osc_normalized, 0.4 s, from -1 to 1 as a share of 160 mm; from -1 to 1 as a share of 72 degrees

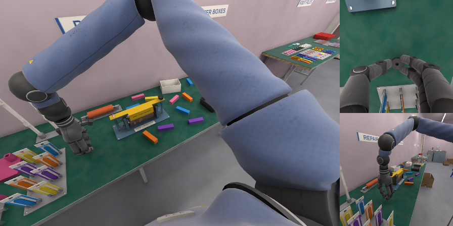R 589 231 811, 0 1 -100, -100 -1 0, 19, tips 0 -22 176, 15 19 178, -15 19 177. Base. Camera 132 -30 1371, 66 -26 -71, -36 -93 0

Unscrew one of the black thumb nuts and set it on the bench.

[-0.001, 0.007, -0.093, 0.000, 0.001, -0.006, 0.95, 0.000, -0.041, 0.023, 0.000, 0.030, 0.012, 0.000, 0.031, 0.013, 0.000, 0.000, 0.000]
